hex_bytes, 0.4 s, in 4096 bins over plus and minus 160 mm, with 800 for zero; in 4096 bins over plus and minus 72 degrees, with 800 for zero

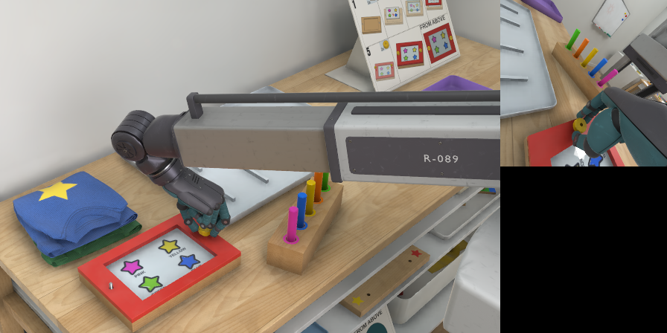R -63 789 950, 1 100 0, 99 -1 -12, 23, tips 16 29 122, 24 66 123, 6 67 123, -8 29 65, -17 31 56. Base. Camera 842, 2 56 83, 100 -3 0

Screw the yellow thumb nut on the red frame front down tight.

8028027AC7F980A41894D8017B68008018AA7F88008707F47F380E84F7F1806857800800800
